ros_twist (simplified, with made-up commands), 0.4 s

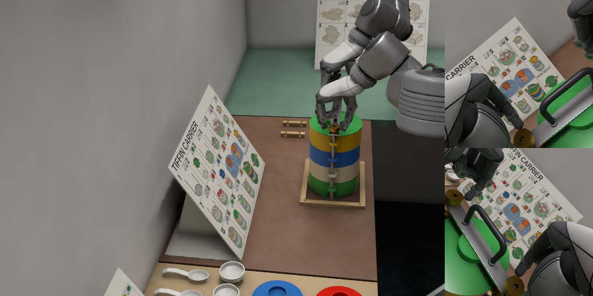R 557 -78 242, 0 -2 -100, 92 40 -1, 19, tips 15 26 134, 16 75 136, 7 48 76, -11 43 69. L 561 88 243, 0 -1 -100, -99 11 0, 17, tips 15 -27 134, 17 -74 135, 7 -47 73, -12 -46 64. Base. Camera 539 1319 950, 21 -82 -53, -98 -20 -7

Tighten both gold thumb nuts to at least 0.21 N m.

right_twist: {linear: {x: 0.000, y: -0.002, z: 0.000}, angular: {x: 0.00, y: 0.00, z: 1.47}}
right_gripper: {position: 0.019}
right_thumb: {thumb_x: 0.000, thumb_y: 0.000, thumb_z: 0.000}
right_index: {index_x: 0.000, index_y: 0.000, index_z: 0.000}
right_middle: {middle_x: 0.001, middle_y: -0.001, middle_z: 0.003}
right_ring: {ring_x: 0.000, ring_y: 0.000, ring_z: 0.000}
left_twist: {linear: {x: -0.001, y: -0.001, z: 0.001}, angular: {x: 0.00, y: 0.00, z: 1.28}}
left_gripper: {position: 0.017}
left_thumb: {thumb_x: -0.001, thumb_y: 0.002, thumb_z: 0.002}
left_index: {index_x: -0.001, index_y: -0.003, index_z: 0.000}
left_middle: {middle_x: -0.001, middle_y: 0.000, middle_z: 0.008}
left_ring: {ring_x: 0.001, ring_y: 0.006, ring_z: 0.013}
cmd_vel: {linear: {x: 0.000, y: 0.000}, angular: {z: 0.000}}
